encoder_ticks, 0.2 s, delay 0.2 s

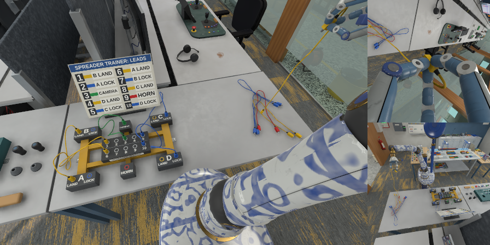R joints 115 12 55 73 36 81 -52, 375 -357 1379, 75 8 -65, 65 -23 72, 6, tips 0 -7 145, 12 5 146, -12 5 146. Torso joints 570. Base. Camera 11 135 1584, 56 -13 -81, -23 -97 0
3361,2189,2675,2881,2454,2966,1460,6,0,-7,145,12,5,146,-12,5,146,570,0,0,2048

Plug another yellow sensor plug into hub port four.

3384,2187,2696,2797,2450,3019,1356,0,0,-6,143,-7,1,136,7,2,136,569,0,0,2048
